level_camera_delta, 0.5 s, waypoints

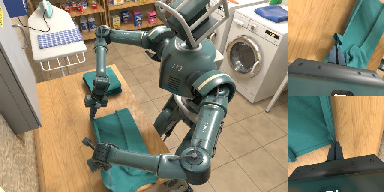R -282 876 804, -33 93 -15, -86 -36 -37, 2. L -177 825 490, -18 90 39, 81 -9 58, 3. Base. Camera 928, 0 68 74, 100 0 0

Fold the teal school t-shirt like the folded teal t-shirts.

R513496506497500507499 L528490512501515513499 B500500500
